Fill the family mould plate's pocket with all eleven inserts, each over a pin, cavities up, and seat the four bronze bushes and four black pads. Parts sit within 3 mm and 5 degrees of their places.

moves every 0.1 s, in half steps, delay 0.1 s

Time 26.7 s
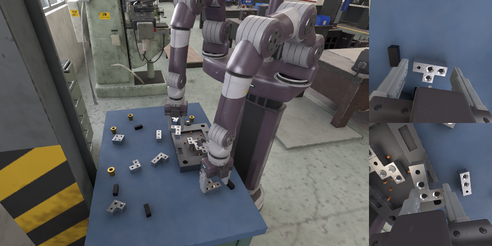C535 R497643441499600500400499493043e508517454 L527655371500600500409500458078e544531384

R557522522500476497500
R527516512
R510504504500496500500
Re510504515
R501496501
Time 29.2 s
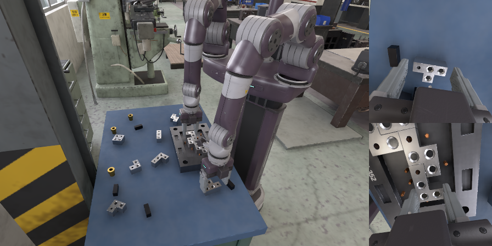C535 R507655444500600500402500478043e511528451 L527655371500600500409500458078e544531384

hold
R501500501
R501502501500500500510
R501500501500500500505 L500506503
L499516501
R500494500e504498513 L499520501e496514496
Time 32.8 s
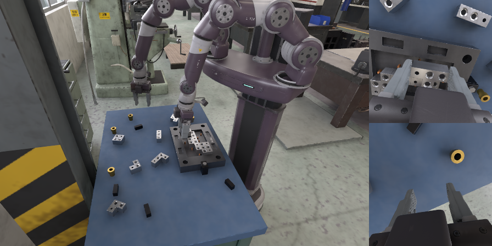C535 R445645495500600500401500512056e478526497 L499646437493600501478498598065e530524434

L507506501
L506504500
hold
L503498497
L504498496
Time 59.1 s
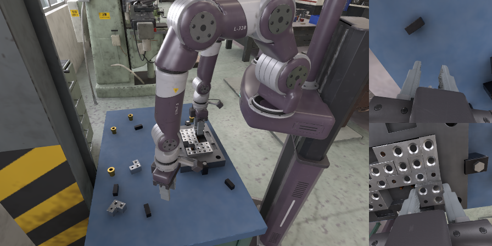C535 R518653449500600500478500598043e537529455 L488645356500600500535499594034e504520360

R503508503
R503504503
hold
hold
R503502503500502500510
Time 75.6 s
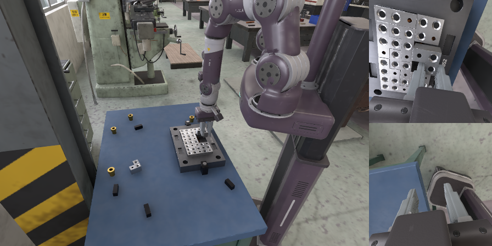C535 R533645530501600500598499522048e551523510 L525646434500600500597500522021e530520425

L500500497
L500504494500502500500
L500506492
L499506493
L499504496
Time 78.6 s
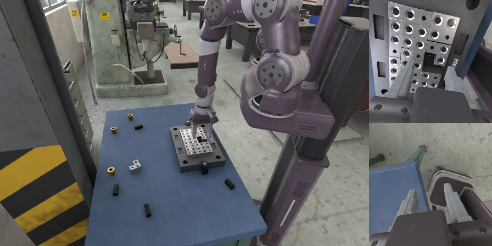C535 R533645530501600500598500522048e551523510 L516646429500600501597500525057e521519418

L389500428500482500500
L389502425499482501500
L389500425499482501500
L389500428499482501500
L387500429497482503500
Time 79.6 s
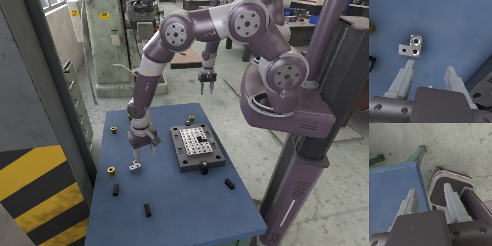C535 R533645530501600500598499522048e552523510 L458651395501600501585498553057e493535389

L477522483
hold
L500500500500498503500
hold
L501500499500500500500
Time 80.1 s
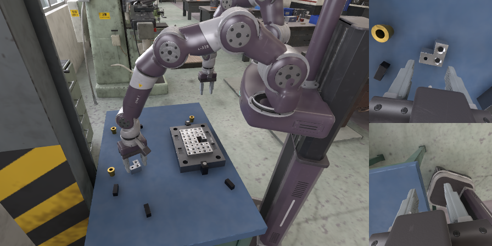C535 R533645530501600500598499522048e552523510 L454655393500600500583500555057e491539388

hold
hold
L496498507500502500500
L492500514500504500500
L490502516500506500500
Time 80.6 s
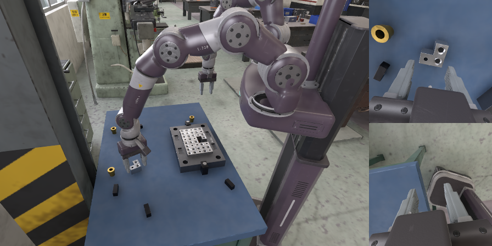C535 R533645530501600500598499522048e552523510 L453655393500600500584499554057e491540389

L493506510
L497512506
Re501500499 L500518503e489514503
L500514500
L501506499501502501460
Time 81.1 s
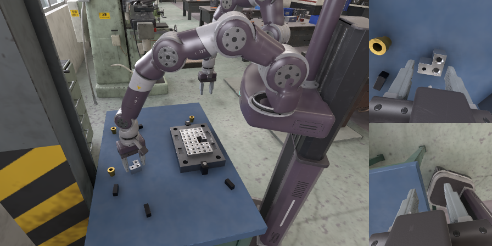C535 R533645530501600500598499522048e552523510 L452659396501600500585499552057e489543390

L501498499501502501460
L503494500500500500460
L501494499499500501490
L501496499499500501490
L501496499500500500490
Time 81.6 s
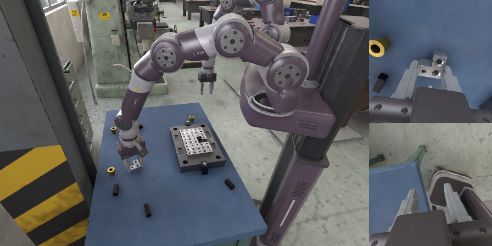C535 R533645530501600500598499522048e552523510 L452659395500600500586500552043e489543390

L503492500
L513476507500510500500
L530454515500522500500
L561424532500548500500
L594412547500572500500
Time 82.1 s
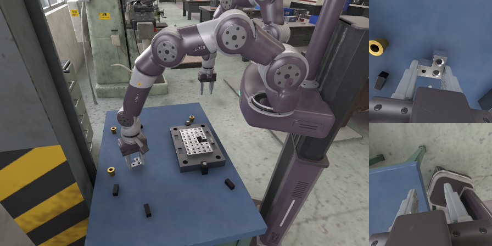C535 R533645529501600500598499522048e552523510 L456653398500600500591500542043e493532392

L614430558500588500500
L621462562500594500500
L621486562500596500500
L620496564500596500500
L620498564501596501500
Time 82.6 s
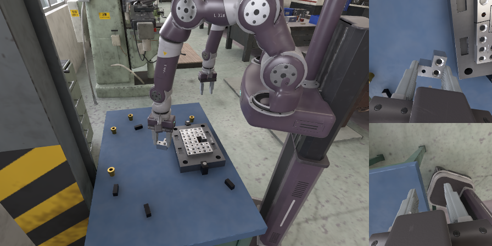C535 R533645530501600500598499522048e552523510 L485641413498600500593502463043e507516406

L621498562503596503500e569488556
L621498559501594504500
L614502558501588504500
L587512546501568504500
L560522530501546501500
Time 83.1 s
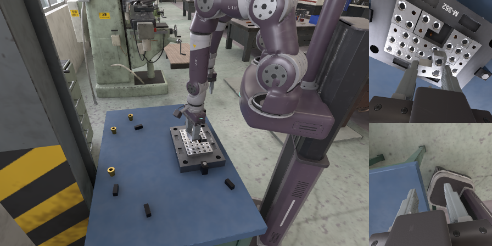C535 R533645530501600500598499522048e552523510 L514641429495600504536505407043e524516421

L533518512501524499500
Le546514461
Le542510454
Le542508454
hold
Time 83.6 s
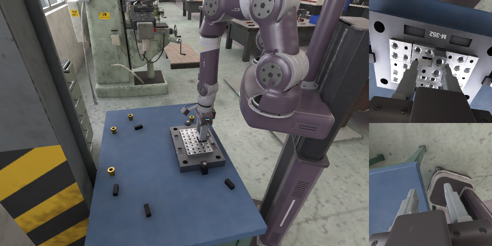C535 R533645530501600500598499522048e552523510 L519645432496600505522506403043e526518423

hold
hold
L500502497
L500506497
L501508499
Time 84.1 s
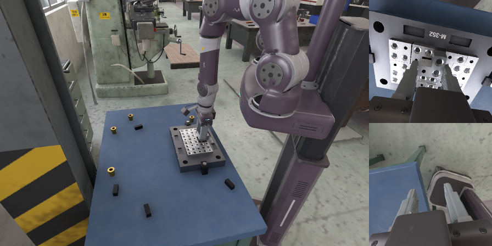C535 R533645530501600500598499522048e552523510 L519646432496600505522506403043e525519424

L501508499
L501506496
L499502493500502500500
L498500490
L497502492
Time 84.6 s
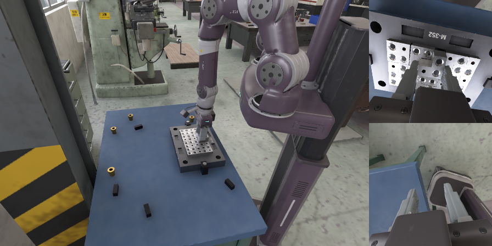C535 R533645530501600500598499522048e552523510 L519647431496600506521506402043e524520424

L499502496499500501500
L499504499496500499500
L500506500496500496500
L500510500496500496500
L500510500496500496500
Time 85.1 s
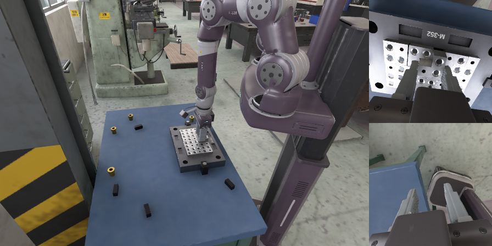C535 R533645530501600500598499522048e552523510 L519649431499600502521502402043e524522425

L500508500497500497500
Re501500499 L500506500e489508511
L501506499e492508511
L501508499
L501506499
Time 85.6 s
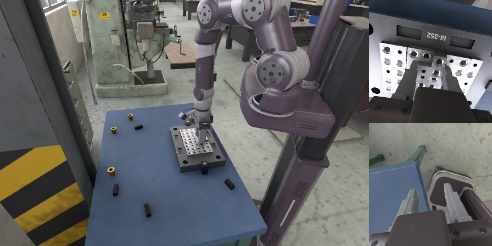C535 R533645530501600500598499522048e552524510 L519652431500600500521500402043e522525427

hold
hold
L503500497500500500510
L503498497500500500505
L503498497
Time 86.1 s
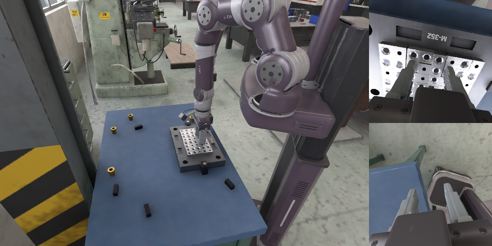C535 R533645530501600500598499522048e552524510 L519652431500600500521500402048e522525427

L501496499
L501492499
L501490499500500500481
L500492497
hold
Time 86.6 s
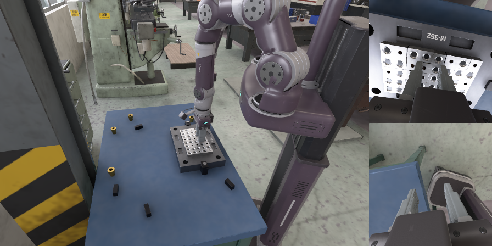C535 R533645530501600500598499522048e552524510 L519650431500600500521500402029e522523427

L501500499
L501504499
L501510499
L501512499
L501508499
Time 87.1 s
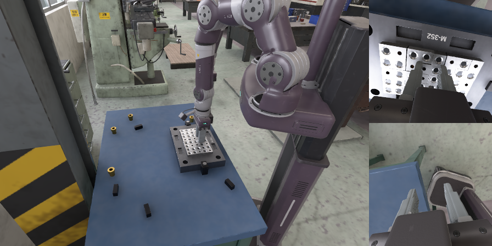C535 R533645530501600500598499522048e552524510 L519652432500600500521500402029e522525427

L501502499
L501488501
L499472510501500501510
L493468538
L490474568500498500500
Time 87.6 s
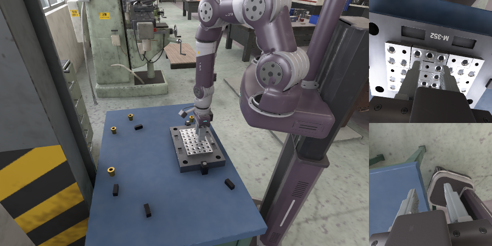C535 R533645530501600500598499522048e552524510 L518648435500600500521501402039e524521428

L484486596
L482494613500496500500
L480498620
L480500620501498499500
L482512616501498499500
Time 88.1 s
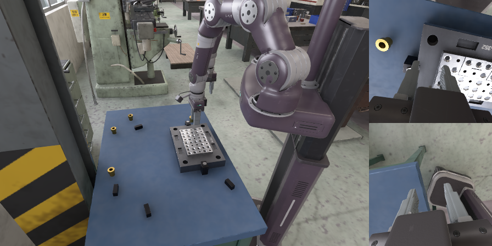C535 R533645530501600500598499522048e552523510 L513647465500600499523499403039e528526439

L483524606
L487532579503498500500
L492532551
L496520524
hold
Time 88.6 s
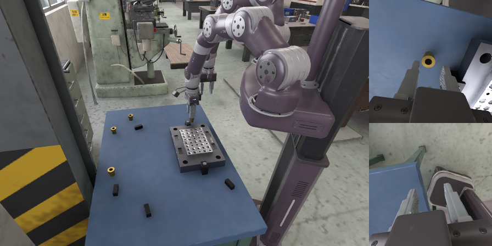C535 R533645530501600500598499522048e552523509 L510654483501600499525499403039e528540447

L501500499
hold
L501500499
L506504500
L513510501
